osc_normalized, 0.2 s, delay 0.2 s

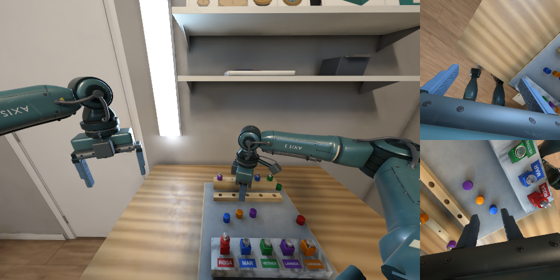R 411 -298 174, 0 1 -100, -72 69 1, 40. L 491 62 305, 0 0 -100, 0 -100 0, 110. Base. Camera 114 -38 540, 84 -37 -40, -41 -91 0

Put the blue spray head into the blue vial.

[0.154, -0.229, 0.000, -0.012, -0.001, 0.520, 0.27, 0.000, 0.000, 0.000, 0.000, 0.000, 0.000, -1.00, 0.000, 0.000, 0.000]
